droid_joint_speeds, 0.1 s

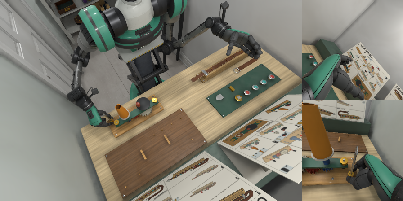R joints -33 25 44 134 60 -67 21, 340 -381 25, 17 43 -88, 93 -37 0, 3, tips 19 33 124, 16 57 125, 6 45 62, -10 43 56, -22 42 51. L joints 7 -11 20 144 22 -60 64, 488 260 271, 80 -60 -5, -60 -80 -2, 96, tips 15 12 123, 21 -106 124, 4 -106 125, -13 -107 122, -28 -104 102. Torso joints 280. Base. Camera 684 -247 770, -40 14 -91, 51 86 -9

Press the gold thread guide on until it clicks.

[0.00, 0.00, 0.02, 0.00, 0.01, -0.01, 0.00, 1.00, 0.000, 0.000, 0.000, 0.000, 0.000, 0.000, 0.000, 0.000, 0.000, 0.000, 0.000, 0.000, 0.000, 0.000, 0.000, -0.01, 0.00, 0.00, 0.01, 0.00, 0.00, 0.00, 0.00, 0.000, 0.000, 0.000, 0.000, 0.000, 0.000, 0.000, 0.000, 0.000, 0.000, 0.000, 0.000, 0.000, 0.000, 0.000, 0.001, 0.000, 0.000, 0.00]
